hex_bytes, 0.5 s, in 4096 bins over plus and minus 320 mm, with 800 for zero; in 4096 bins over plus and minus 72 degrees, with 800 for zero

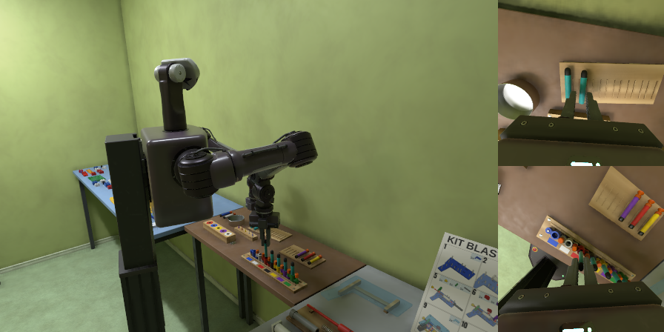R 31 636 1239, 0 100 0, 97 0 -25, 9. L 4 702 1575, 0 100 0, 63 0 -77, 18. Base. Camera 741, -1 26 97, 100 5 0

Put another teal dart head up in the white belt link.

80B7FE82A7F37F8800EA980280E8607FF7FD7F2D55800800800
